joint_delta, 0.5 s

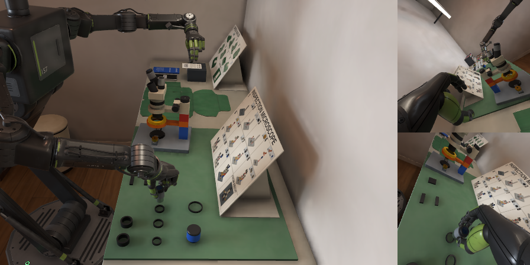R joints 73 48 -91 75 116 -50 -61, 533 -225 88, 0 1 -100, 31 95 0, 22, tips 14 27 124, 24 64 126, 6 65 125, -10 41 57, -22 41 52. L joints 67 67 -59 51 145 -87 -87, 505 433 277, 19 -47 -86, -32 80 -51, 51, tips 15 -14 124, 24 -80 125, 6 -80 125, -10 -41 66, -21 -39 59. Torso joints 437. Base. Camera 735 -935 778, -11 83 -54, 98 17 6

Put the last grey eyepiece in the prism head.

R618513470713389515769485t502518495i498490497m500492497r499502498l500501498 L499499500499500500498501t500500500i500500500m500500500r500500500l501500500 T501 B500500500
